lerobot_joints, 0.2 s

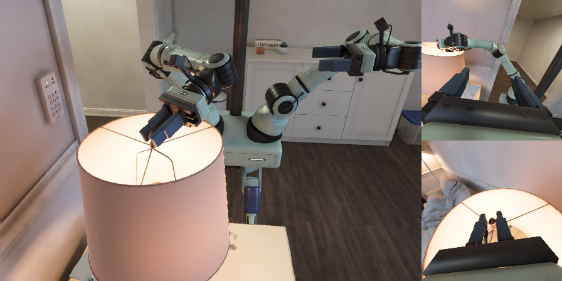R joints 3 37 51 72 67 -85 84, 587 -178 1206, 73 -57 -38, -62 -79 0, 22. L joints -77 -29 -70 91 38 91 98, 271 208 1287, -4 -100 -7, -100 4 6, 94. Torso joints 318. Camera 1124 -27 1511, -86 -5 -50, -7 100 1
{"right_j1.pos": 2.9, "right_j2.pos": 36.8, "right_j3.pos": 50.9, "right_j4.pos": 72.4, "right_j5.pos": 66.8, "right_j6.pos": -84.7, "right_j7.pos": 84.3, "right_grip.pos": 24, "left_j1.pos": -77.4, "left_j2.pos": -29.1, "left_j3.pos": -69.9, "left_j4.pos": 90.5, "left_j5.pos": 38.0, "left_j6.pos": 90.9, "left_j7.pos": 97.8, "left_grip.pos": 100, "t1.pos": 317.5}

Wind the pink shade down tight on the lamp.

{"right_j1.pos": 24.3, "right_j2.pos": 25.5, "right_j3.pos": 61.4, "right_j4.pos": 87.2, "right_j5.pos": 75.7, "right_j6.pos": -54.7, "right_j7.pos": 74.4, "right_grip.pos": 24, "left_j1.pos": -77.3, "left_j2.pos": -29.1, "left_j3.pos": -69.9, "left_j4.pos": 90.5, "left_j5.pos": 38.0, "left_j6.pos": 90.9, "left_j7.pos": 97.8, "left_grip.pos": 100, "t1.pos": 317.4}
